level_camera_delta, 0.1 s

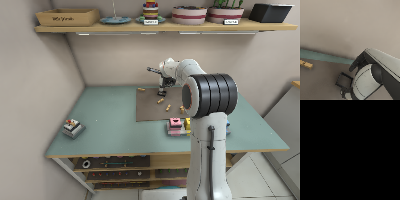R 95 565 768, -13 99 5, 36 -1 93, 40, tips 21 24 176, 21 108 178, 9 62 105, -14 57 94, -30 55 84. Base. Camera 621, 0 66 75, 100 0 0

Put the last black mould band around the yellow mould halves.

R501521500500500500492t500506500i500492500m500500500l500500500 B500500500
